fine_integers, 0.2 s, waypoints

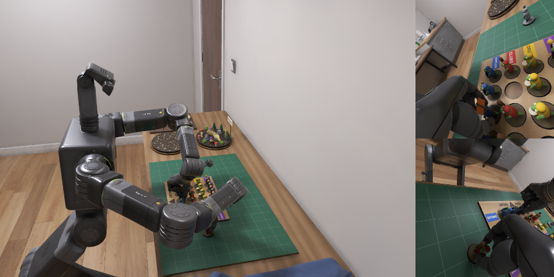R 402 -183 40, 0 0 -100, -65 76 0, 5, tips 15 31 124, 16 60 125, 6 44 70, -10 41 62, -22 40 56. L 336 52 42, -2 4 -100, 46 -89 -4, 13, tips 15 -28 124, 15 -68 126, 7 -44 70, -10 -41 62, -22 -40 56. Base. Camera 185 -1206 875, 19 89 -41, 98 -22 -1
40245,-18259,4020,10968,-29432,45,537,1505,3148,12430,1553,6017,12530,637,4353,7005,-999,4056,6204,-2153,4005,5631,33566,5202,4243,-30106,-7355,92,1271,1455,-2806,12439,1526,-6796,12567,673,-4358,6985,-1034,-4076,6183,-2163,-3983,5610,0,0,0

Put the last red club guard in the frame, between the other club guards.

40255,-18272,4050,10968,-29431,39,58,1505,3547,12286,1538,5673,12422,628,4340,6977,-1009,4008,6246,-2123,4009,5634,33567,5132,4168,-30112,-7352,86,2205,1459,-2102,12438,1435,-7299,12568,673,-4258,7285,-1026,-3974,6615,-2063,-3883,5910,-23,41,1
